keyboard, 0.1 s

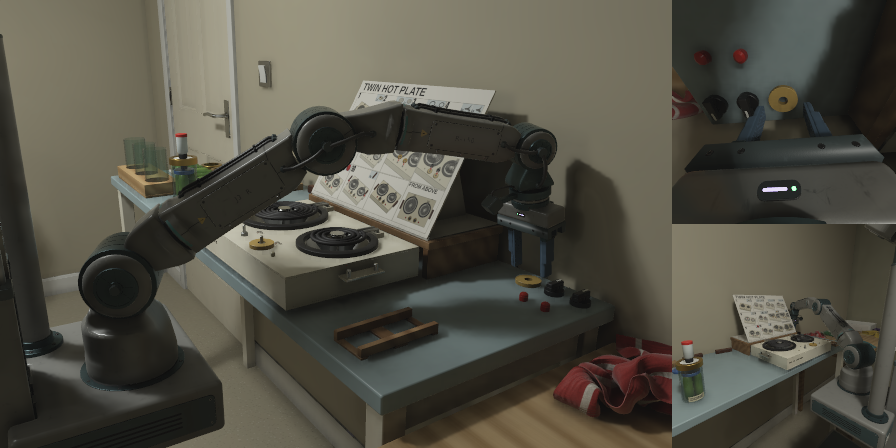R 357 375 975, 14 99 9, -54 0 84, 55. Base. Camera 412, 0 29 96, 100 0 0

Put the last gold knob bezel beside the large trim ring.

> f4 s1
